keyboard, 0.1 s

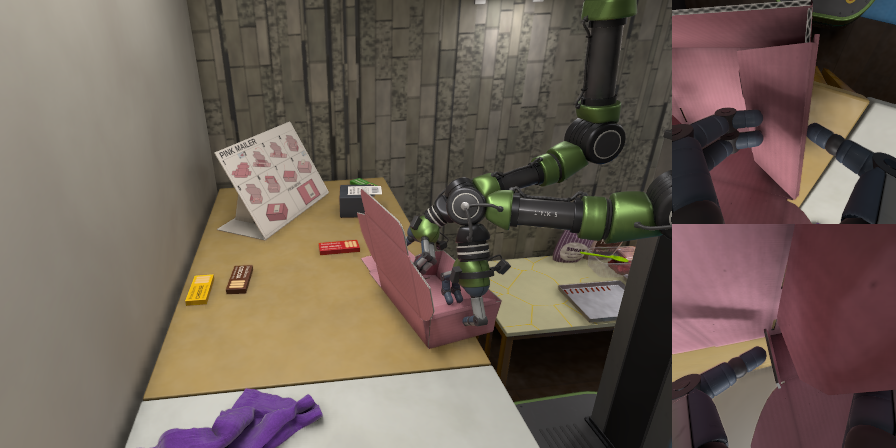R 146 602 975, -51 67 -54, 55 -22 -80, 34, tips 0 -26 129, 12 25 130, -12 25 130. L 236 589 776, -9 98 20, 23 21 -95, 41, tips 0 31 129, 12 -28 127, -12 -27 127. Base. Camera 643, -2 43 90, 100 4 0

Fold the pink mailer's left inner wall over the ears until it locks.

R> f1 L> x1
